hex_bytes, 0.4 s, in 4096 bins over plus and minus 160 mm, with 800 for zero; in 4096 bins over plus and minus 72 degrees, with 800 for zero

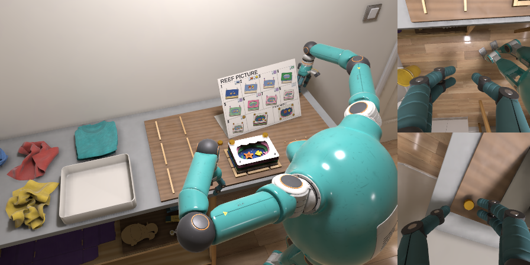R 528 1106 1446, -3 100 -4, -73 -4 -68, 49, tips 0 -34 145, 12 32 146, -12 32 146. L 2 990 681, 0 100 0, 99 0 16, 28, tips 0 23 146, 12 -23 147, -12 -22 147. Base. Camera 1174, -3 71 71, 100 4 0

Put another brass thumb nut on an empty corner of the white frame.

7F47F98268038037F89CE800800800800800800800800800800800800800800800C6A800800800800800800800800800800800800
